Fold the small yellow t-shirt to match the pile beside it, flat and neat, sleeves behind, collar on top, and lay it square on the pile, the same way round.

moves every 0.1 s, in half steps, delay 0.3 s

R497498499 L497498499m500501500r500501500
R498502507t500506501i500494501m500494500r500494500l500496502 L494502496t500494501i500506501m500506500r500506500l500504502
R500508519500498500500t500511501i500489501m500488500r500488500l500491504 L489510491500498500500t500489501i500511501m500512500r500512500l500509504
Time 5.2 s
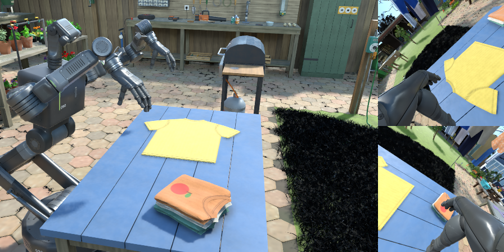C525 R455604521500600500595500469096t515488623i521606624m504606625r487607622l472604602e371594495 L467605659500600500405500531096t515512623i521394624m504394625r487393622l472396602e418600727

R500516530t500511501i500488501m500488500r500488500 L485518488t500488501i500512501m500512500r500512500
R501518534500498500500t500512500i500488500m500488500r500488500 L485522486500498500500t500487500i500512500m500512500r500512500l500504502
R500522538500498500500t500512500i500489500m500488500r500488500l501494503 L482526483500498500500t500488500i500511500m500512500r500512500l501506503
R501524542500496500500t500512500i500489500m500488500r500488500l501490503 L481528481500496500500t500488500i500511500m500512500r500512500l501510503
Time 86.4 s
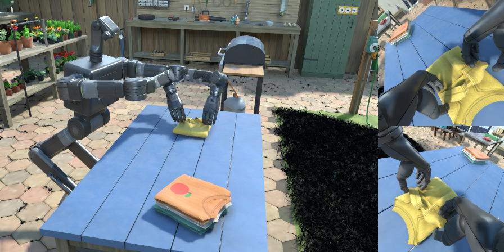C525 R496665642526594524523518404036t515521624i521572625m504572625r488572621l473575609e444610584 L529666633498597525532477592036t515479624i521428625m504428625r488427622l472425609e486620695

R503500520 L501500521
R502500518 L500498519
R503498516 L499498517
R504500518 L501500516
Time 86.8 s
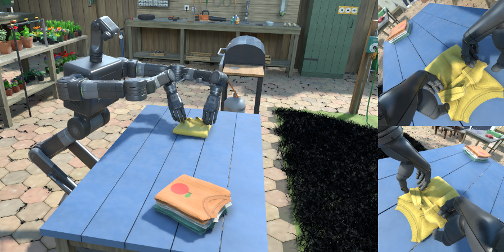C525 R497665644526593526523520405036t515521624i521572625m504572625r488572621l473575609e444610586 L530666636498596526532476592036t515479624i521428625m504428625r488427622l472425609e486620696

R505500520 L503500520
R503500520 L501500521e503498514
R502500518 L500500519e503496514
R503498516 L502498518
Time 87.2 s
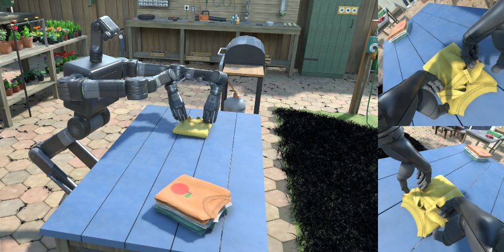C525 R498666648526593526523520405036t515521624i521572625m504572625r488572621l473575609e445610590 L530666640498597526532476592036t515479624i521428625m504428625r488427622l472425609e486621700

R504498518 L502498518
R502498518 L500498519
R502500518 L500500519
R504500518 L502498518
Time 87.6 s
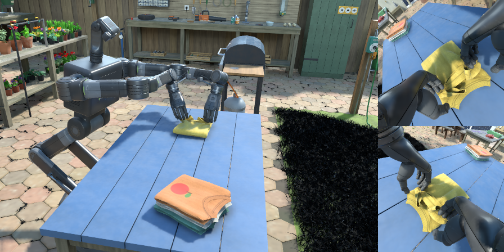C525 R499666652526593526523520405036t515521624i521572625m504572625r488572621l473575609e446611594 L531667644498596526532476592036t515479624i521428625m504428625r488427622l472425609e486620703

R504500518 L502500518
R502500518 L502500518
R502498518 L500498519
R501492515 L501490515
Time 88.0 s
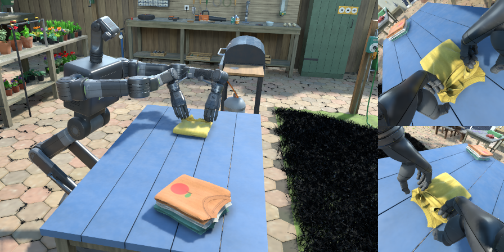C525 R500666656526593526523520405036t515521624i521572625m504572625r488572621l473575609e446611599 L532667648498597526532476592036t515479624i521428625m504428625r488427622l472425609e486621707

R501482508 L501482508
R499476504 L499476504
R499472504 L499472504
R499470503498500501500 L501468502498500501500
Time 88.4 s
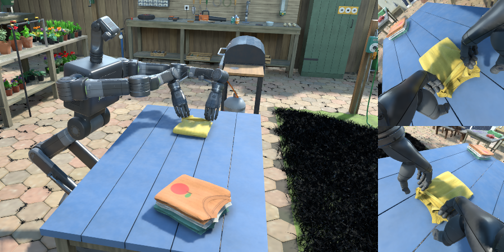C525 R501666660526593526523520405036t515521624i521572625m504572625r488572621l473575609e446611603 L533667652498597526532476592036t515479624i521428625m504428625r488427622l472425609e486621709

R497468499496500501500 L501466497494500502500
R495470491492500503500 L499468490492500503500
R495470485490500501500 L495470485492500503500
R493474479492500501500 L493472479492500503500
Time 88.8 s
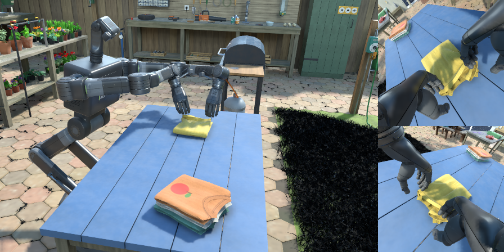C525 R501661661526593525523519405036t515521624i521572625m504572625r488572621l473575609e446609605 L533661653498597526532476592036t515479624i521428625m504428625r488427622l472425609e486619709

R492478477492500503500 L494476477492500501500
R492480477494500502500 L494480477494500500500
R491486480494500502500 L494484481496500501500
R494492487 L494490489
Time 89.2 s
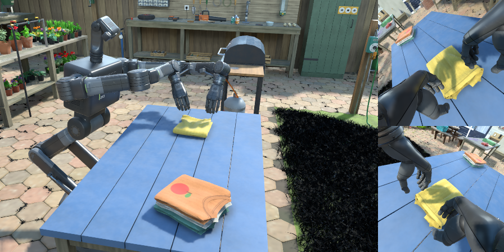C525 R501656659525595520523514404036t515521624i521572625m504572625r488572621l473575609e445605605 L533656650496598520533482593036t515479624i521428625m504428625r488427622l472425609e486617707

R496496495
L497498499
hold
hold
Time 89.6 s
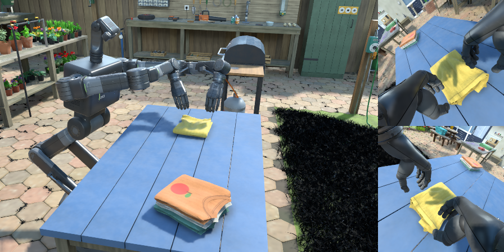C525 R500653655523596516523511403036t515521624i521572625m504572625r488572621l473575609e445603603 L533653646495598517533486593036t515479624i521428625m504428625r488427622l472425609e486616705

hold
hold
R497496497
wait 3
B501496498
B502484492
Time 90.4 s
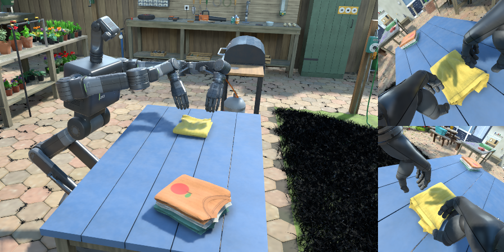C525 R500653654523596516523511403036t515521624i521572625m504572625r488572621l473575609e445603602 L533653646495598517533486593036t515479624i521428625m504428625r488427622l472425609e486616705

R496498495 B504470486
B505464483
B504469484
B502483491
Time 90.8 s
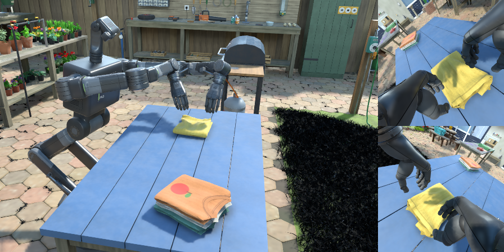C525 R499653649523596515522510403036t515521624i521572625m504572625r488572621l473575609e444603599 L532653641495599516534486593036t515479624i521428625m504428625r488427622l472425609e486616701

hold
hold
hold
hold
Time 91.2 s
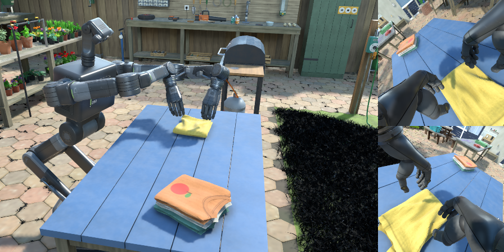C525 R495653630524596516518512402036t515521624i521572625m504572625r488572621l473575609e438603584 L527653621497598518538485591036t515479624i521428625m504428625r488427622l472425609e485616684

hold
hold
hold
hold
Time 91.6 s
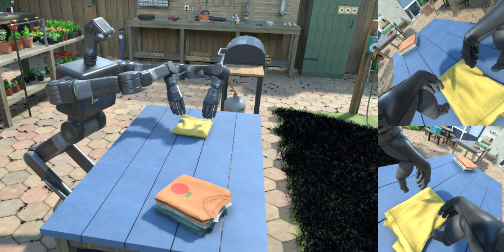C525 R496653634524596515518510402036t515521624i521572625m504572625r488572621l473575609e438603585 L528653624496598517537486592036t515479624i521428625m504428625r488427622l472425609e485616685

hold
hold
R493498485 L494498487
R492498475 L490498476
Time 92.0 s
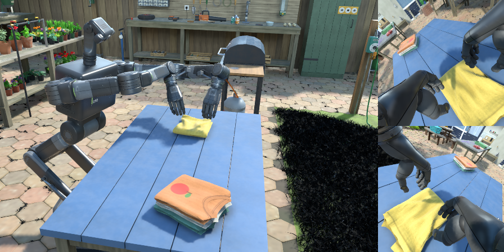C525 R496653633524596515518511402036t515521624i521572625m504572625r488572621l473575609e438603584 L528653624496598517537486592036t515479624i521428625m504428625r488427622l472425609e485616685

R490498465 L487498468500498500500
R489498461 L486498465502496499500
R487500460501502502500 L485500463
R486502458 L485500461500498500500
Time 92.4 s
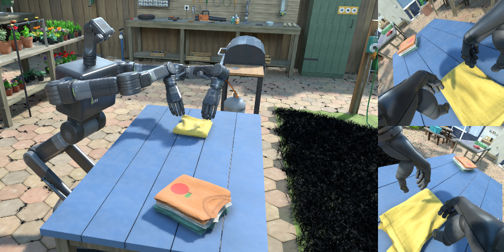C525 R495653630524596515518511402036t515521624i521572625m504572625r488572621l473575609e438603582 L527653621496598517537486592036t515479624i521428625m504428625r488427622l472425609e485616683

R488504458 L485502461500496500500
R488504460503500501500 L485504463
R490506463 L486506465502496499500
R489506468 L487508468
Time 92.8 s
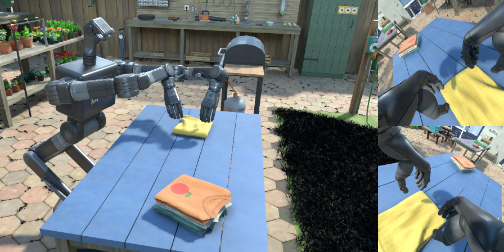C525 R493654622524596515517511402036t515521624i521572625m504572625r488572621l473575609e437602573 L525653613495598517535485592036t515479624i521428625m504428625r488427622l472425609e484616678

R491508473 L489510474
R492510477500502500500 L491512480500498500500
R492518484 L492516484
R493524485 L494522487
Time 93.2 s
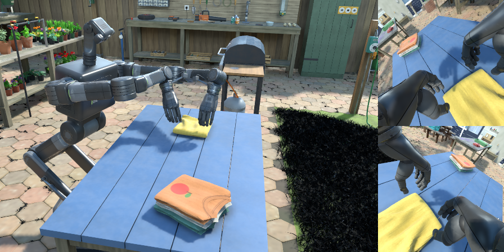C525 R491655614523596516517512402036t515521624i521572625m504572625r488572621l473575609e436603565 L523655606495598518533484593036t515479624i521428625m504428625r488427622l472425609e484617673

R494524489 L495524491
R497520491 L496520493
L495510497
R497502499
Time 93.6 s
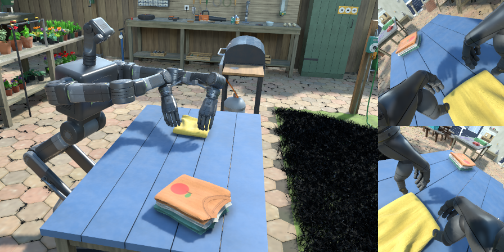C525 R490660611523596516516512402036t515521624i521572625m504572625r488572621l473575609e435605562 L522660602495598518532484593036t515479624i521428625m504428625r488427622l472425609e483619670

hold
L497498499
L497498499
hold
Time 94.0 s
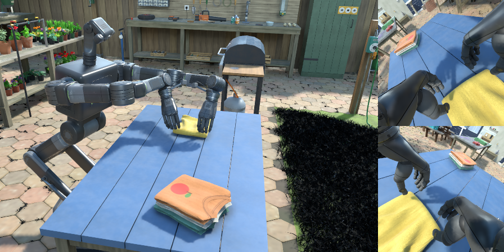C525 R490662610523596516516512402036t515521624i521572625m504572625r488572621l473575609e435606561 L522662602495598518532484593036t515479624i521428625m504428625r488427622l472425609e483620670

R497502499 L497500499
R497506499 L497506499
R497514499501500502500 L497512499
R498518501 L497518499
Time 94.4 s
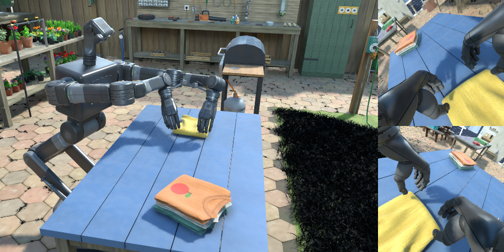C525 R490662610523596516516512402036t515521624i521572625m504572625r488572621l473575609e435606561 L522662602495598518533484593036t515479624i521428625m504428625r488427622l472425609e483620670

R500520500 L497520499499500498500
R499520498 L497520499e499506498
R497520499 L497518499e499502496
R498516501 L497514499
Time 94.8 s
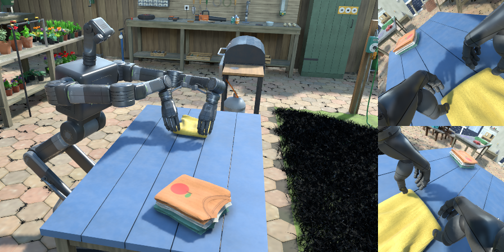C525 R490666611522596516516513402036t515521624i521572625m504572625r488572621l473575609e435608561 L522666602495598518532484593036t515479624i521428625m504428625r488427622l472425609e483622669

R498510501 L497510499
hold
hold
R497498499
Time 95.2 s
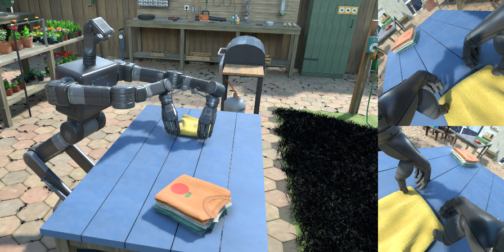C525 R491670610522596516516513402036t515521624i521572625m504572625r488572621l473575609e435610562 L522670601496598518532484593036t515479624i521428625m504428625r488427622l472425609e483623670

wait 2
R497500499 L498500501
R498502501 L496502501
R500504500 L496504501
R500504500 L496504501
R498502501 L496504501
R498502501 L496504501
